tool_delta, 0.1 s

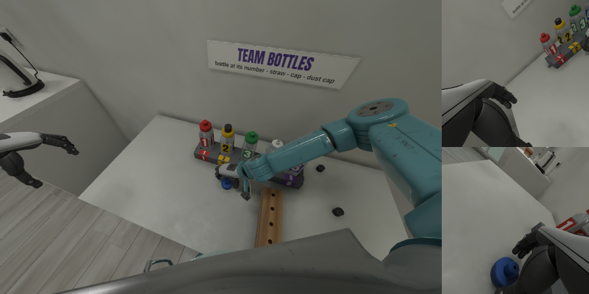R 27 586 275, 0 100 0, -82 0 57, 66, tips 15 6 124, 21 86 125, 5 87 125. L -428 329 197, 0 100 0, -26 0 -96, 85, tips 15 3 124, 21 -97 125, 4 -97 125. Base. Camera 621, 0 78 62, 100 0 0

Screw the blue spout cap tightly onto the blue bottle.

R501500516500500500491t500505500i500495500m500495500 L500500500500500500499t500500500i500500500m500499500 B500500500
